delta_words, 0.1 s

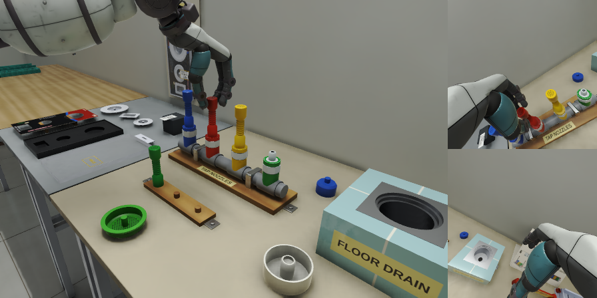R 310 24 226, 0 100 0, 77 0 64, 119, tips 21 -14 152, 30 130 154, 6 130 155. L -29 190 659, 0 100 0, -70 0 -71, 28, tips 22 -35 152, 35 -84 154, 8 -84 154. Base. Camera 379, 0 43 90, 100 0 0

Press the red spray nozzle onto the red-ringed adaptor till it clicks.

R right 0 L up 2 open 20t500511502i499490500m501491500 B500500500
